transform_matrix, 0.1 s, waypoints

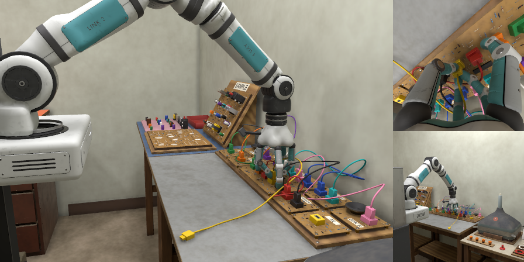R 674 71 49, 3 0 -100, 100 -3 3, 5, tips 0 -13 145, 70 -19 148, 5 7 140, -5 7 140, -70 -20 149. Base. Camera 237 -723 373, 24 95 -22, 97 -25 0
matrix: 0.032 0.999 0.026 0.674 0.999 -0.032 -0.001 0.071 0.000 0.026 -1.000 0.049; gripper: 0.005; thumb: 0.000 -0.013 0.145; index: 0.070 -0.019 0.148; middle: 0.005 0.007 0.140; ring: -0.005 0.007 0.140; little: -0.070 -0.020 0.149
base: 0.000 0.000 0.000

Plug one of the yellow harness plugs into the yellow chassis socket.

matrix: 0.031 0.999 0.029 0.673 1.000 -0.031 -0.005 0.072 -0.004 0.029 -1.000 0.035; gripper: 0.027; thumb: 0.000 0.019 0.118; index: 0.092 -0.026 0.141; middle: -0.013 -0.018 0.109; ring: 0.014 -0.020 0.108; little: -0.087 -0.026 0.143
base: 0.000 0.001 0.000
